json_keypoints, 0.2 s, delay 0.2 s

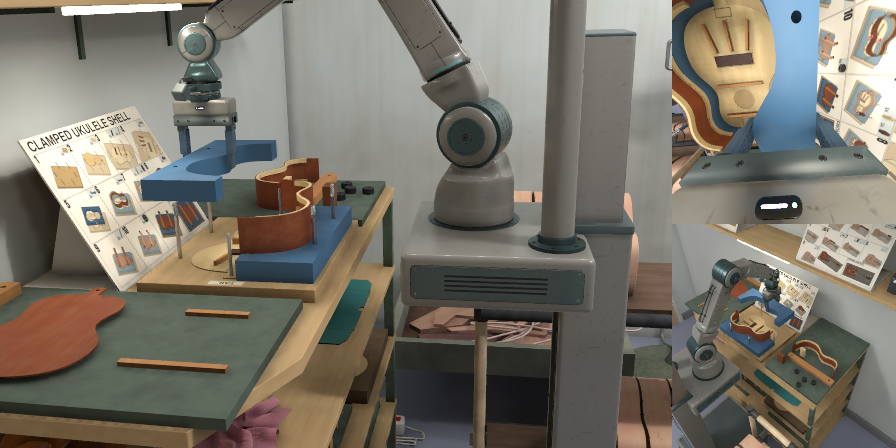R 561 7 1058, 0 0 -100, 100 -1 0, 78. Base. Camera 33 1357 1346, 20 -94 -28, -98 -20 -4
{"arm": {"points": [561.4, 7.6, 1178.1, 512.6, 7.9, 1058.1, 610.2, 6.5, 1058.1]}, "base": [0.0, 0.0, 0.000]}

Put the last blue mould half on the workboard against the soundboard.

{"arm": {"points": [564.6, 20.3, 1167.9, 521.0, 21.4, 1047.8, 608.6, 20.5, 1047.9]}}
